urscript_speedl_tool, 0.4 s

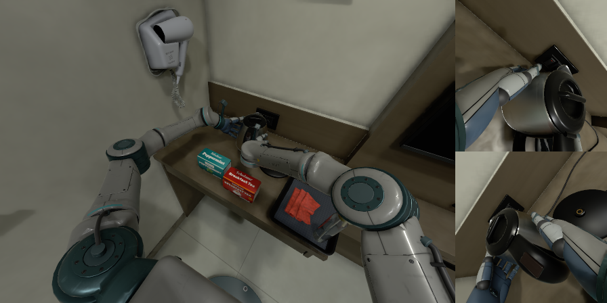R 94 527 569, -43 32 84, 83 51 23, 28, tips 56 104 75, 26 141 91, 4 151 94, -19 142 92, -40 120 81. L 90 536 623, 89 35 -29, -6 -54 -84, 32, tips 69 -87 87, 32 -130 103, 6 -139 108, -19 -131 103, -46 -111 90. Camera 626, 0 74 68, 100 0 0

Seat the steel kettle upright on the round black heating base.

speedl(in_tool([-0.001, 0.002, -0.004, 0.42, -0.27, -0.17]), a=5) # right
rq_move(221) # right
set_thumb([0.000, 0.000, 0.000]) # right
set_index([0.000, 0.000, 0.000]) # right
set_middle([0.000, -0.002, 0.003]) # right
set_ring([0.000, 0.000, 0.000]) # right
set_little([0.000, 0.000, 0.000]) # right
speedl(in_tool([-0.022, 0.016, -0.025, 0.32, 0.23, -0.13]), a=5) # left
rq_move(167) # left
set_thumb([0.000, 0.000, 0.000]) # left
set_index([0.000, 0.000, 0.000]) # left
set_middle([0.000, 0.000, 0.000]) # left
set_ring([-0.003, 0.001, 0.002]) # left
set_little([0.000, 0.000, 0.000]) # left
